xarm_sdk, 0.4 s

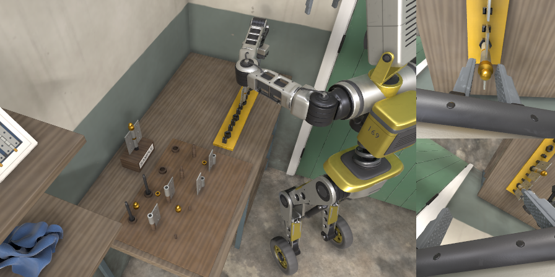R 403 -5 477, 0 0 -100, 0 100 0, 110. L 559 158 150, 1 0 -100, 82 57 0, 31. Base. Camera -488 846 1082, 59 -26 -76, -40 -92 0
right.set_servo_cartesian([403.5, -4.8, 477.2, 180.0, 0.0, 180.0])
right.set_gripper_position(850)
left.set_servo_cartesian([559.0, 157.9, 150.0, 179.8, 0.2, 124.7])
left.set_gripper_position(239)
base.move(0.0, 0.0, 0.0)

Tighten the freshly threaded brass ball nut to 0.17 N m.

right.set_servo_cartesian([403.6, -4.9, 477.1, 180.0, 0.0, 180.0])
left.set_servo_cartesian([559.0, 158.2, 150.1, 180.0, 0.4, 124.7])
left.set_gripper_position(0)
